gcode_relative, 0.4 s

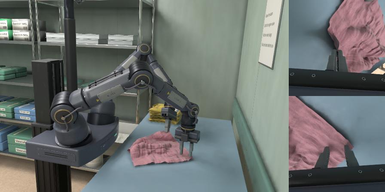R 547 57 866, 0 0 -100, 97 -23 0, 35. L 422 225 901, 0 -47 -88, -34 -83 44, 2. Base. Camera 615 -1033 1409, -25 94 -24, 96 26 3

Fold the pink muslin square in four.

T1 G91 G1 X-0.7 Y0.3 Z-7.1
T2 G91 G1 X0.0 Y0.0 Z0.0 A0.0 B0.0 C0.0 S5.3
